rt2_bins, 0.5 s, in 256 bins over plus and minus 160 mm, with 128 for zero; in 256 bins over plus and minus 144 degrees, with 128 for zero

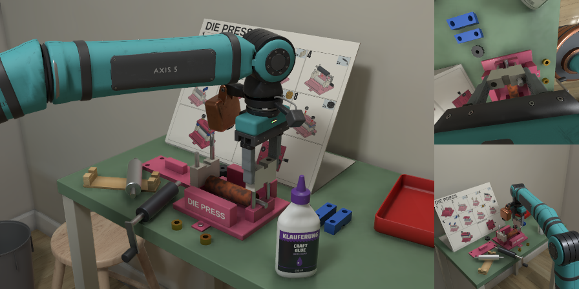R 590 -446 114, 0 0 -100, -97 26 0, 68. Camera -274 -767 578, 82 40 -41, 43 -90 -1

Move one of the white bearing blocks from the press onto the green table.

0 129 115 189 128 128 128 119
